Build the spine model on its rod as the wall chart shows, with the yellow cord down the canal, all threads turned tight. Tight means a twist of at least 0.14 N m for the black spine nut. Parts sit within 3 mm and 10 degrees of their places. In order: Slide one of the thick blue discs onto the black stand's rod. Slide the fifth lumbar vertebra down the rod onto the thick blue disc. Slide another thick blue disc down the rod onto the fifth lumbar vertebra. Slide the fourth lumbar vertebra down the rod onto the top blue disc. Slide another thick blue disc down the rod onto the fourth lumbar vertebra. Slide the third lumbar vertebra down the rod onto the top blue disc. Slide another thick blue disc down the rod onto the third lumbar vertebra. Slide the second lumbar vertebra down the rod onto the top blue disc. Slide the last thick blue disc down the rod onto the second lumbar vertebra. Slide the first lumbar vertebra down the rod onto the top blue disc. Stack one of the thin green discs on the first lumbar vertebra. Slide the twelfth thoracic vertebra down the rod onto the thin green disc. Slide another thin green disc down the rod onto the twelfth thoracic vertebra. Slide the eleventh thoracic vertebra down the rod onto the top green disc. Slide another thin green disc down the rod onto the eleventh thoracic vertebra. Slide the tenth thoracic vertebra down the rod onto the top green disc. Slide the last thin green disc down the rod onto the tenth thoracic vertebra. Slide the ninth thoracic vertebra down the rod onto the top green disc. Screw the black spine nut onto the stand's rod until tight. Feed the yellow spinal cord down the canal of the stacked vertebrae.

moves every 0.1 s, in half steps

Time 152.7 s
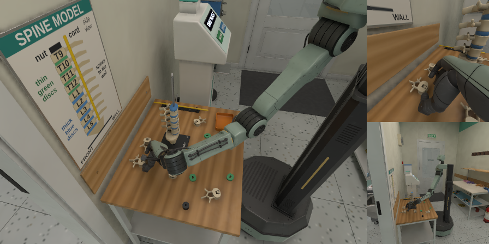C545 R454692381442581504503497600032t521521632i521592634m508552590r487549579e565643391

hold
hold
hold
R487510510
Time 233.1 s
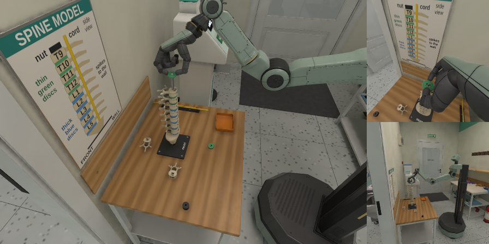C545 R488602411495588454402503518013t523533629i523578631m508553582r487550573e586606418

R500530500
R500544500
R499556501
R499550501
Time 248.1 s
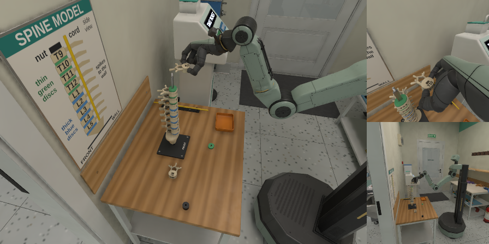C545 R499605429444581480464499593020t523529629i523582630m508554576r487551567e595631405

R450442434501534501500
R453462425501530499500
R463480436503522500500
R475490454501514501500
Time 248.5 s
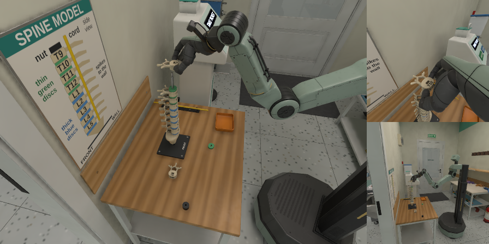C545 R489595415441581493486498599020t523529629i523582630m508554576r487551567e587618390

R489496477
Rt499507498r500501500
hold
R500500500
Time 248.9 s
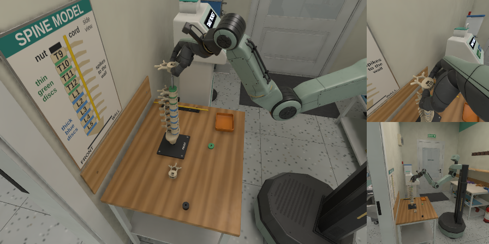C545 R488595412441581495489498599020t522529629i523582630m508554576r487551567e586616387

hold
R500510500501498499500
R500518500
R500518500500498500500
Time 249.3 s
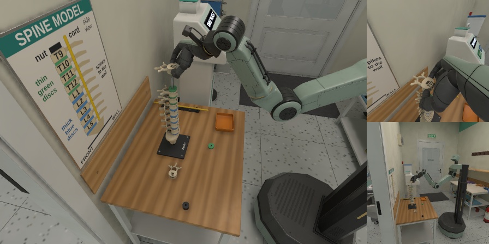C545 R488597412441581495488497599020t521529629i523582630m508554576r487552567e587617387

R501512499
R501506499
hold
hold
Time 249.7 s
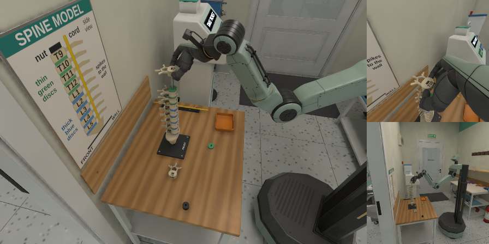C545 R488599412441581494487498599020t521529629i523582630m508554576r487552567e587619387

R500510500
R499522501
R499526501
R501526501
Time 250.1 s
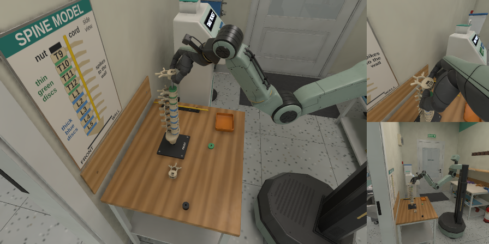C545 R487603412441581494487498599020t521529629i523582630m508554576r487552567e588621387

R503536500
R500548500
R500544500
R500534500t501505498i501494499
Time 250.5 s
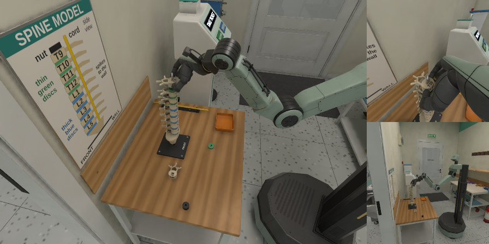C545 R488612412441581494487498599020t521529629i523582630m508554576r487552567e592627388

R500518500t500502499i500498499
Rt500499500i500501500
R500502500
Rt500498500
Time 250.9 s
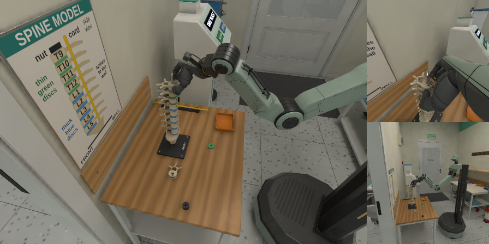C545 R488614412441581494487498599021t521528629i523584631m508554576r487552567e593629388

Ri500501500
Rt500496500i500503500
Ri499504500
Rt500498500m500500501r500499501
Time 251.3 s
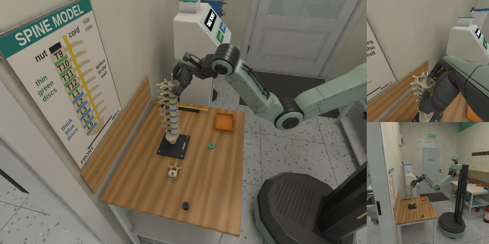C545 R487615412441581494487498599027t521524629i522587631m508554576r487552567e593629388

R504496502m500499506r500498506
R523488503m500500507
R544484505t501502500i500498500m500499512r500498511
R566496508500492497500t501502499
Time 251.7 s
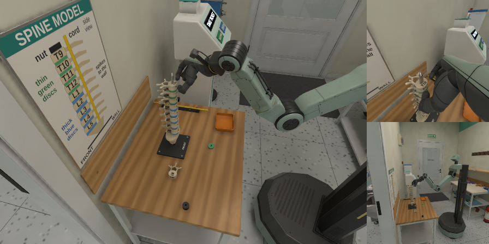C545 R494612413441581494486497599025t522525629i522587631m508552586r487549577e594631388

R578516512500484497500t501504499i501496499m500500504r500499504
R572550511500476497500t500503500i500498500m500500502r500500501
R561582508500470494500t500502499i500498499m500501500
R551596507500466494500t500499500i500500501m500500501r500500501
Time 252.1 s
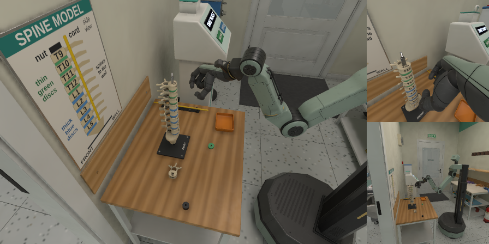C545 R510625414446582483467498594021t522528628i523584630m508553589r487548579e607645393

R547598505500466494500t500500499i500499500
R544598502500466494500t500500501i500501500
R541598502500466494500
R541600502502468496500
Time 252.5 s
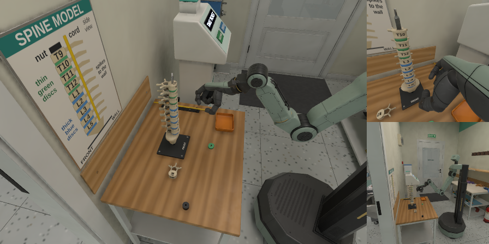C545 R519648414455585471443498582021t522528629i523585630m508552590r487548580e625660398

R541600502502468496500
R541600499502468496500
R541600499502468496500
R541598499503468497500
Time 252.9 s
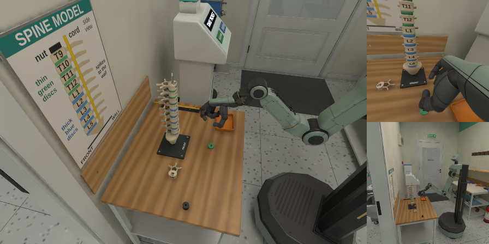C545 R529670414467587463425499566021t522528629i523585630m508552590r487548580e642668400

R541598499501470499500
R540594498501470499500
R537586498501472499500
R528568498501480499500
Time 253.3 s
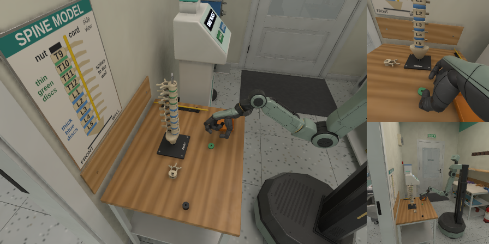C545 R538690413477588458412499547021t522528629i523585630m508552590r487548580e655672399

R518546499501488499500
R508522500501494499500
hold
hold
hold
